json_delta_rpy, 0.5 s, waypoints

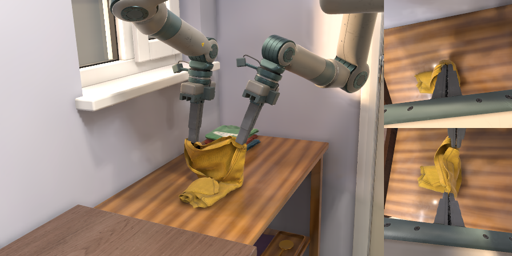R 359 -34 924, 34 20 -92, 0 -98 -21, 3. L 513 -34 911, 12 10 -99, 0 -100 -10, 2. Base. Camera -98 1024 1285, 48 -83 -27, -87 -49 -5

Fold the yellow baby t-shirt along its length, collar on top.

{"right": {"position": {"x": 0.5, "y": -27.1, "z": -0.7}, "rotation": {"roll": 1.9, "pitch": -1.2, "yaw": -0.4}, "grip": 0.00}, "left": {"position": {"x": -1.0, "y": -24.0, "z": -0.5}, "rotation": {"roll": 0.8, "pitch": -1.3, "yaw": -0.3}, "grip": 0.00}, "base": {"forward": 0.1, "left": -0.1, "turn_left": 0.0}}
